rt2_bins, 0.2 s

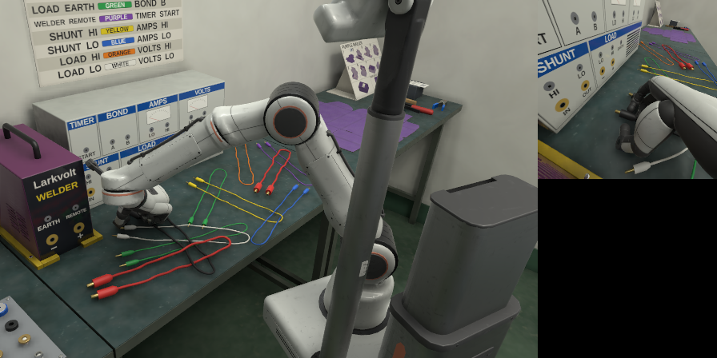R 560 408 1, 42 23 -88, 48 -88 0, 17, tips 24 40 155, 25 94 157, 9 62 105, -14 57 93, -30 56 85. Base. Camera -486 591 717, 75 -44 -49, -47 -88 8

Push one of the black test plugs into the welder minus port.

0 128 127 128 128 128 128 223 128 128 128 127 127 128 128 128 128 128 128 128 128 128 128 128 128 128
